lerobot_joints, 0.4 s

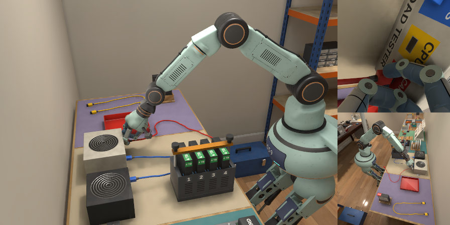R joints 10 40 88 8 10 -10, 660 -119 59, 53 -9 -84, 84 -9 54, 24, tips 0 23 98, 10 -13 136, -19 -7 142. Torso joints 239. Base. Camera 688 898 757, -18 -85 -49, -98 22 -2
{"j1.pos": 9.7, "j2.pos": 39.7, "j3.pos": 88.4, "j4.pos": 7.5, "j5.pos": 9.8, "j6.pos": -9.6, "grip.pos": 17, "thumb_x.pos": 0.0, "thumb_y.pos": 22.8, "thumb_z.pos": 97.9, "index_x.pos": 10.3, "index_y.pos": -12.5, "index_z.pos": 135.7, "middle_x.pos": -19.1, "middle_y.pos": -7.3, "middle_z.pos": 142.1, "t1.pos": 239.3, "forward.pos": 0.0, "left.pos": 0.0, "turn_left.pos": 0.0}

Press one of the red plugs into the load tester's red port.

{"j1.pos": 9.2, "j2.pos": 40.4, "j3.pos": 87.0, "j4.pos": 3.1, "j5.pos": 10.6, "j6.pos": -4.6, "grip.pos": 6, "thumb_x.pos": 0.0, "thumb_y.pos": 22.7, "thumb_z.pos": 97.9, "index_x.pos": -12.6, "index_y.pos": -7.0, "index_z.pos": 122.3, "middle_x.pos": 10.1, "middle_y.pos": -6.9, "middle_z.pos": 126.4, "t1.pos": 239.3, "forward.pos": 0.1, "left.pos": 0.0, "turn_left.pos": 0.0}
